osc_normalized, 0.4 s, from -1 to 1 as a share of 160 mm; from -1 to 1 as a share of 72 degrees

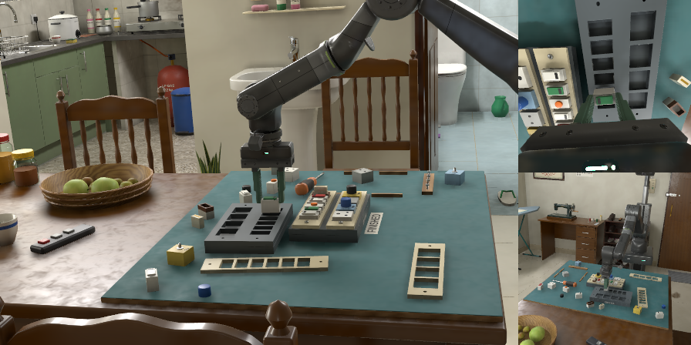R 718 -164 80, 0 0 -100, 100 0 0, 39. Base. Camera 413 1401 573, 20 -94 -26, -98 -19 -7

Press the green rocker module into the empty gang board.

[0.010, -0.004, -0.047, 0.000, 0.001, -0.007, 1.00, 0.000, 0.000, 0.000]
